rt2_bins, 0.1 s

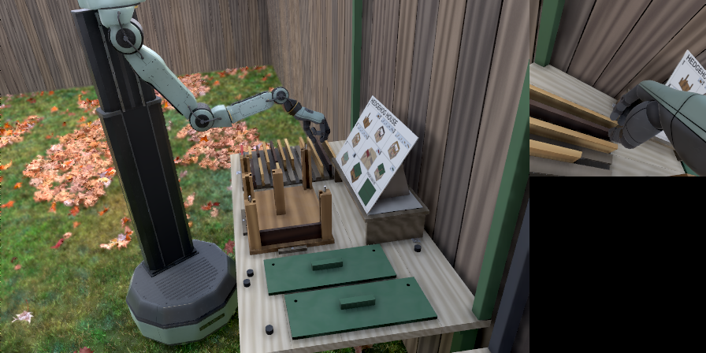R 390 628 147, 11 9 -99, 69 71 14, 15, tips 19 39 148, 31 73 150, 8 73 150, -13 49 80. Base. Camera 1602 -486 897, -72 48 -49, 60 80 -9

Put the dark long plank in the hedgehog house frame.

0 118 141 118 128 127 138 222 128 128 128 128 128 128 128 128 128 128 128 128 128 128 128
